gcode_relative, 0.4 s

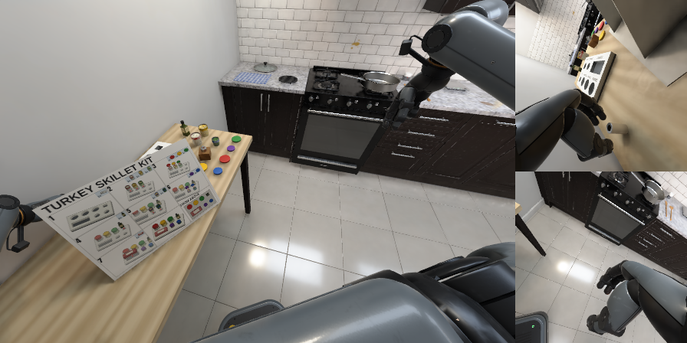R 442 -518 368, -34 34 -88, 63 -61 -48, 50, tips 17 13 123, 27 80 125, 6 80 124, -13 40 66. L 611 563 64, 32 28 -90, -68 73 -1, 35, tips 16 -21 123, 26 -73 124, 6 -73 124, -13 -40 66. Base. Camera 125 -21 647, 65 -18 -74, -27 -96 0

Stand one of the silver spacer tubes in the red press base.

T2 G91 G1 X-0.2 Y0.4 Z-21.8 A0.0 B0.0 C0.0 S35.5
